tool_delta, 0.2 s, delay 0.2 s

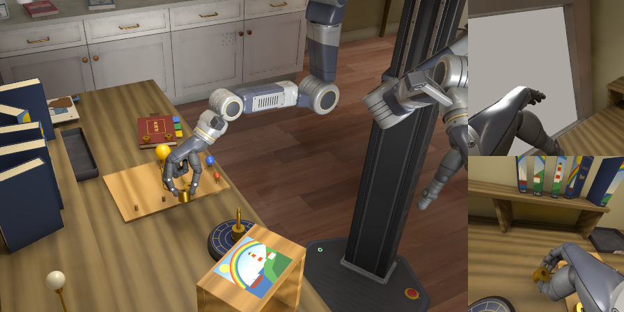R -119 731 885, 4 89 -46, -99 -1 -10, 21, tips 14 28 124, 23 65 125, 5 62 124, -10 41 57, -22 41 51. L 318 458 497, -34 85 -40, -28 31 91, 96, tips 15 12 123, 21 -106 124, 4 -106 125, -13 -107 122, -28 -104 102. Base. Camera 847, 0 58 82, 100 -1 0

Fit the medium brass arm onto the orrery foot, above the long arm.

R566413495488500526485t504522493i498487496m501493497r500502499l500501499 L500500500 B500500500
